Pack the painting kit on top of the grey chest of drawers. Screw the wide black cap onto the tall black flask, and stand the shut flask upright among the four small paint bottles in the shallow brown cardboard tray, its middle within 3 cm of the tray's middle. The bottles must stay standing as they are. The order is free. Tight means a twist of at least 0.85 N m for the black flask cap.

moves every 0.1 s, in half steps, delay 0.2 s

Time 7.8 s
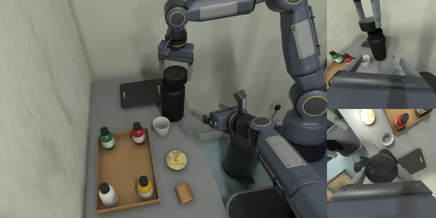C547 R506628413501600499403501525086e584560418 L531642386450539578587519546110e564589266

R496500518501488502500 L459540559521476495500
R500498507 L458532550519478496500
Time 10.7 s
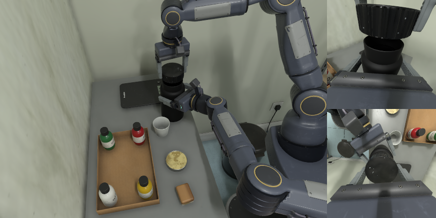C547 R503631419500600500406500465086e581563421 L501655422433526569572500570100e553625305

R505508496500488500500e497508510 L502498499500500500490
R505508496500488500500 L502498496500500500490
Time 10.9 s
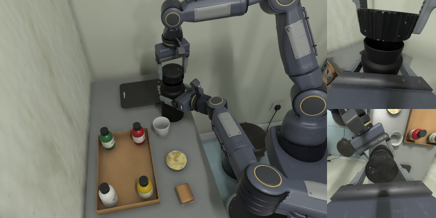C547 R503632420500600500408500462086e581563421 L501655422432526569571500570095e553625305

R503506498500492500500 L503498498500500500490
R503502498500494500500
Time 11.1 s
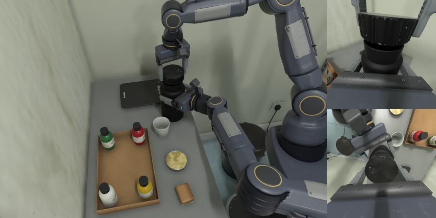C547 R504634419500600500410500457086e581564422 L501655422432526569571500570095e553625305

R503500498500496500500
hold
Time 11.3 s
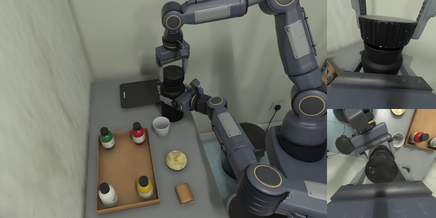C547 R504634419500600500411500455086e581564422 L501655422432526569571500570095e553625305

R502498499
hold
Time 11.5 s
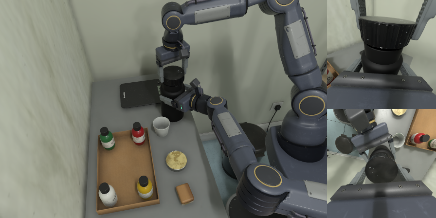C547 R504634419500600500411500454086e581564422 L501655422432526569571500570095e553625305

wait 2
R503500498
R503502498
R502504499
R502508499
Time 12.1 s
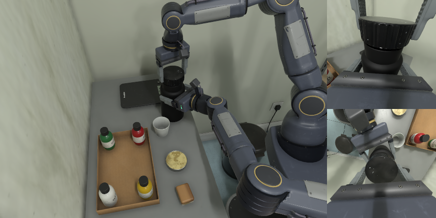C547 R504635419500600500411500454086e581564423 L501655422432526569571500570095e553625305

R503510498
R503510498
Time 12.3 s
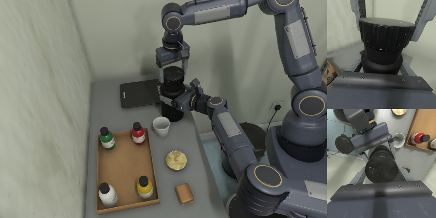C547 R504635419500600500411500454086e581564423 L501655422432526569571500570095e553625305

R502508499
R502508499
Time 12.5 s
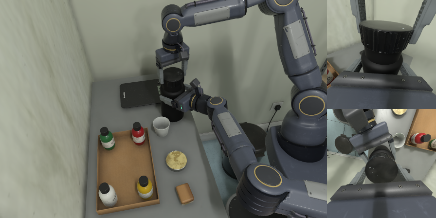C547 R504637419500600500411500454086e581564423 L501655422432526569571500570095e553625305

R502510499
R503510498
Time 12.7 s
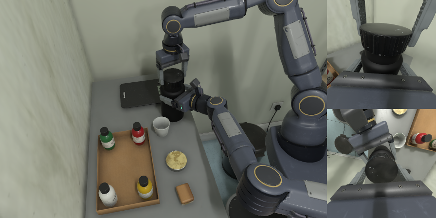C547 R504638419500600500411500454086e581565423 L501655422432526569571500570095e553625305

R503510498
R503508498
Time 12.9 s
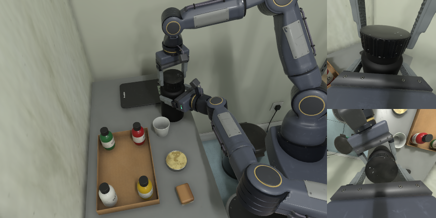C547 R503639419500600500411500454086e580565423 L501655422432526569571500570095e553625305

R502508499
R502510499
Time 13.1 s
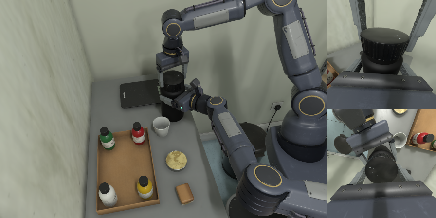C547 R504640419500600500411500454086e580565423 L501655422432526569571500570095e553625305

R502510499
R504508499
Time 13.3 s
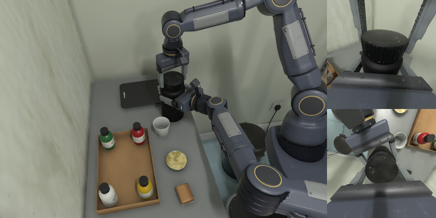C547 R503641419500600500411500454086e580565423 L501655422432526569571500570095e553625305

R503498498
hold
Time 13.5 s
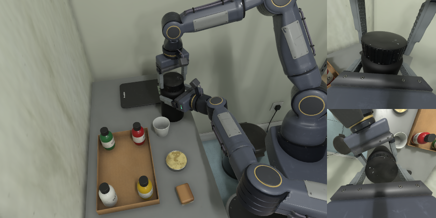C547 R503642419500600500411500454086e580565423 L501655422432526569571500570095e553625305

hold
hold
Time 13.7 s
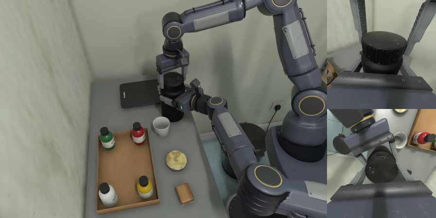C547 R503642419500600500411500454086e580565423 L501655422432526569571500570095e553625305

hold
hold
R504498499500514500500
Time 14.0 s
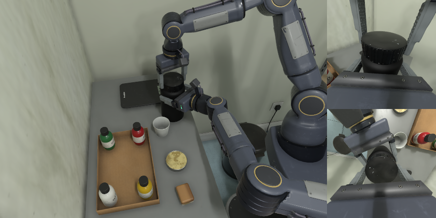C547 R503642419500600500411500454086e580565423 L501655422432526569571500570095e552625305

R504500499500542500500
R503502498500570500500
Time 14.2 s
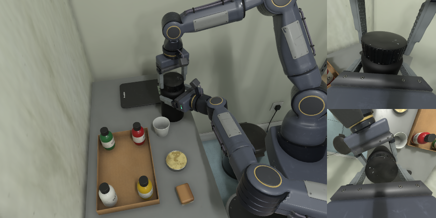C547 R503642419500600500411500455086e580565423 L501655422432526569571500570095e553625305

R502504499499588498500
R502504499499596498500
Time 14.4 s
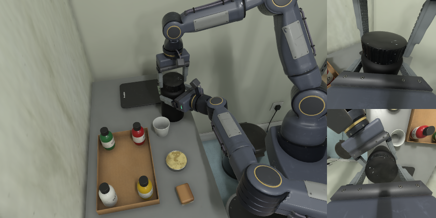C547 R504642419500600500404500472086e580565423 L501655422433526569572500570095e552625305

R502504499500598500500
R503504498500598500500
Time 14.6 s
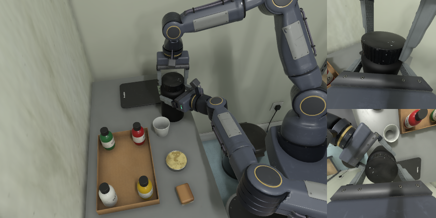C547 R504642419500600500400500506086e580564422 L501655422433526569572500570095e553625305

R502504499500600500500
R502502499500596500500
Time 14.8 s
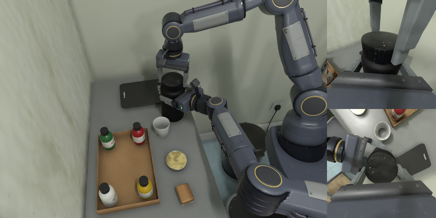C547 R504642419500600500408500540086e580564420 L501655422433526569572500570095e553625305

R502502499498598501500
R502502499498600501500
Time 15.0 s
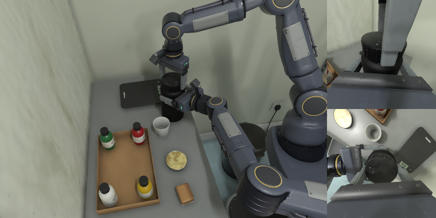C547 R504642419500600500428500569086e579563419 L501655422433526569572500570095e553625305

R502502499500598500500
R502502499500596500500
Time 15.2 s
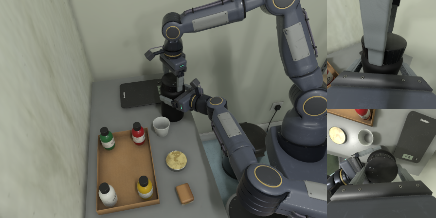C547 R504642419500600500457500590086e579563418 L501655422433526569572500570095e552625305

R502502499498598501500
R502500499498596501500
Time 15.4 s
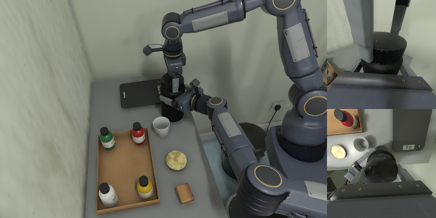C547 R503642419500600500491500600086e579562416 L501655422433526569572500570095e553625305

R502502499500600500500
R502502499500600500500
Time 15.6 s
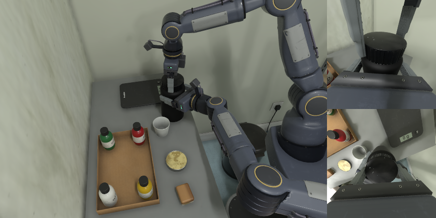C547 R504642419500600500525500597086e579562415 L501655422433526569572500570095e553625305

R502502499501596502500
R502502499501598502500
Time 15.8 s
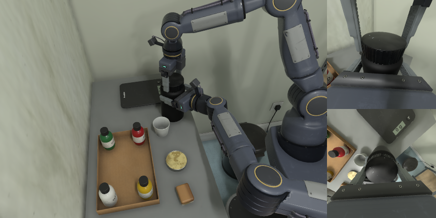C547 R503642419500600500559500581086e578561414 L501655422433526569572500570095e553625305

R502502499501598502500
R502502499501600502500
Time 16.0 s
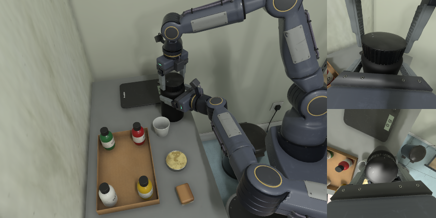C547 R503643419500600500583500556086e578561412 L501655422433526569572500570095e552625305

R503502500501598502500
R503502500501596502500
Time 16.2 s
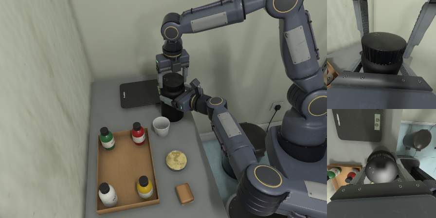C547 R503643419500600500597500523086e578560411 L501655422433526569572500570095e552625305

R503502500500590500500
R502502499500578500500
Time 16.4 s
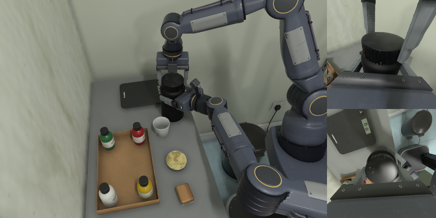C547 R503643419500600500599500488086e578560409 L501655422433526569572500570095e553625305

R502502499501558502500
R503502498501540502500
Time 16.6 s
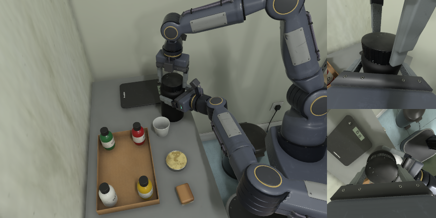C547 R503643419500600500591500458086e577560408 L501655422433526569572500570095e553625305

R503502500500530500500
R502502499502526499500
